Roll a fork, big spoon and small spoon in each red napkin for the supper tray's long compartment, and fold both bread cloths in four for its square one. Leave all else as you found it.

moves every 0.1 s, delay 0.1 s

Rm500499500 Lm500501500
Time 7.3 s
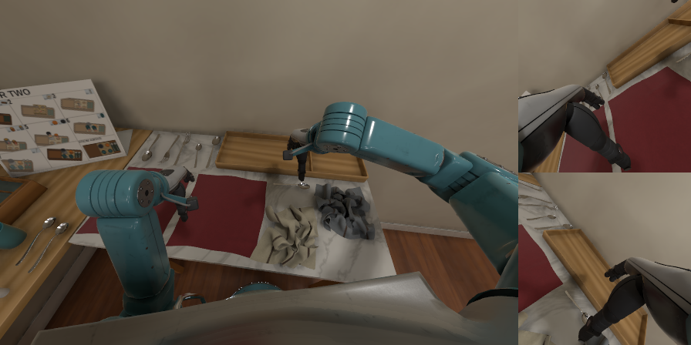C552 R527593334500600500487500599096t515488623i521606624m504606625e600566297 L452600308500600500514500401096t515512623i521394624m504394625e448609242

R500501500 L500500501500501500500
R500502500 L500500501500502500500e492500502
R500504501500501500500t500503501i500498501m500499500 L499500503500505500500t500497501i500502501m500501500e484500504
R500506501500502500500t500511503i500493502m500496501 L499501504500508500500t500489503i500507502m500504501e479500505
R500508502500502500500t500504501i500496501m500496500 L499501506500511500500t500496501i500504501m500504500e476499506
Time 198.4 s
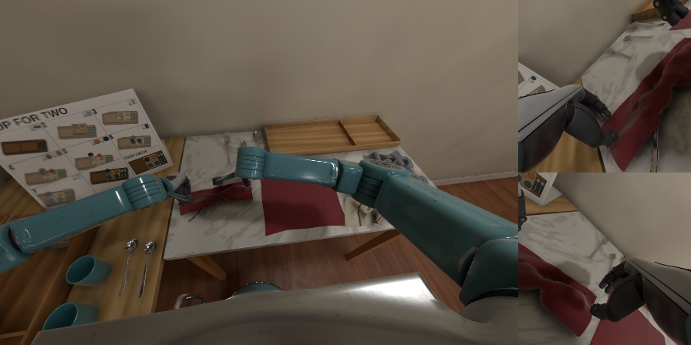C552 R488621338500600500486500599033t515523625i521571625m504571625e565576304 L436631326500600500514500401027t515474625i521432626m504432625e383571256

L500507500
L500505500
L500504500
L500503500
L500502500
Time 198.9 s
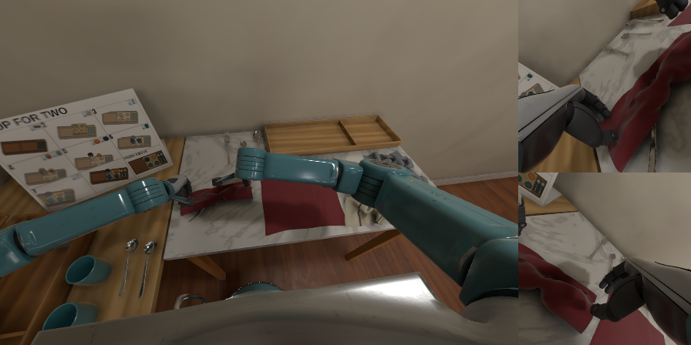C552 R488621338500600500486500599033t515523625i521571625m504571625e565576304 L436634326500600500514500401027t515474625i521432626m504432625e383572255

hold
hold
hold
L500501499t500498500i500502500
L500501498t500496500i500503500m500503500
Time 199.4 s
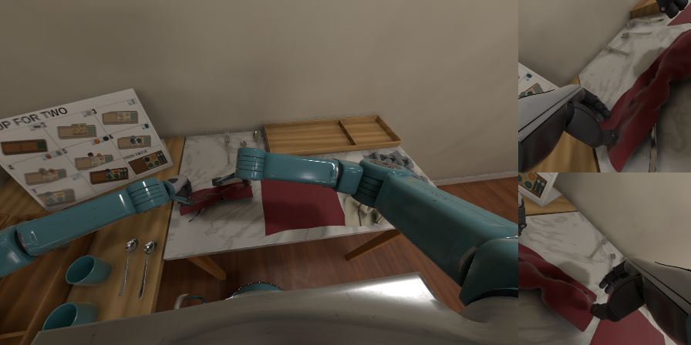C552 R488621338500600500486500599033t515523625i521571625m504571625e565576304 L436635326500600500514500401027t515474625i521432626m504432625e383572255

L500501498t501493499i500505499
L500501498t501484495i500511497m500506498
L500501498t503475491i499517494m500509497
L500500498t502478492i499515495m500508497
Lt501489496i500508498
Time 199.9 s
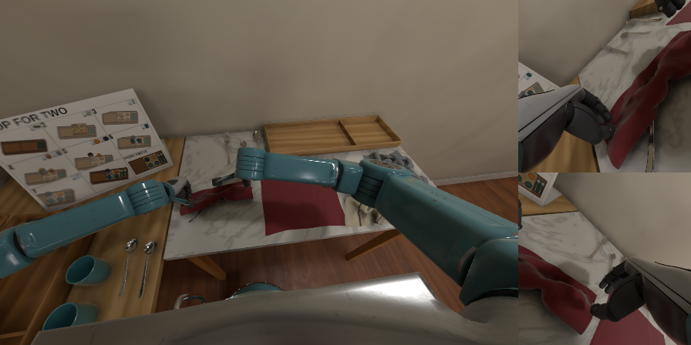C552 R488621338500600500486500599033t515523625i521571625m504571625e565576304 L436635325500600500514500401000t516457620i521444623m504440623e383572255

Lt501493497i500506498m500501500
Lt500496499i500506499m500500501
Lt500498500i499504499
L501500499t500496500i499505499
Lt502487495i499511496m500504499
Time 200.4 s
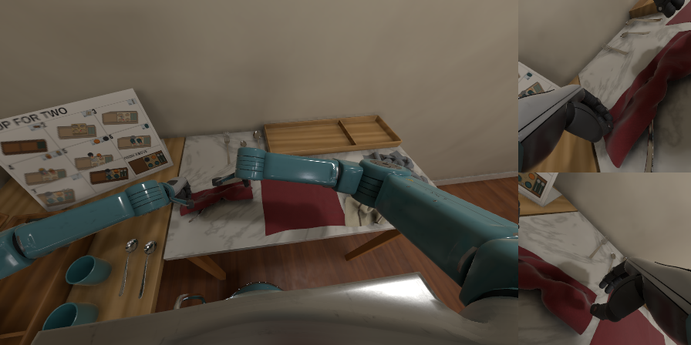C552 R488621338500600500486500599033t515523625i521571625m504571625e565576304 L436635325500600500514500401000t515457621i521444624m504443623e383572255

Lt502484493i499513495m500506498
Lt502486494i500512495m500505499
Lt503482492i500515494m500505499
Lt503481491i500516493
Lt503480490m501505498
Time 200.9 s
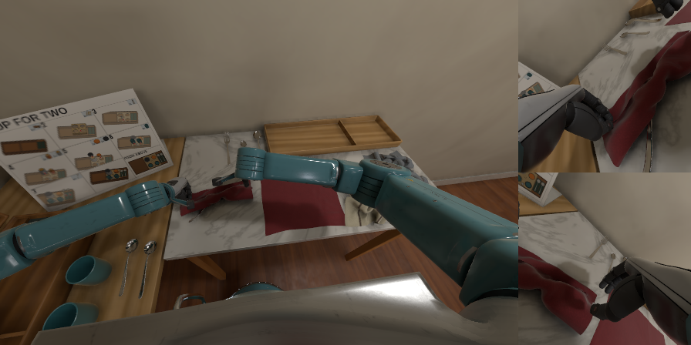C552 R488621338500600500486500599033t515523625i521571625m504571625e565576304 L436635325500600500514500401000t516455621i523447624m504447623e383572255

Lt503481491i497515493
hold
hold
Lm500505498
Li499515493
hold
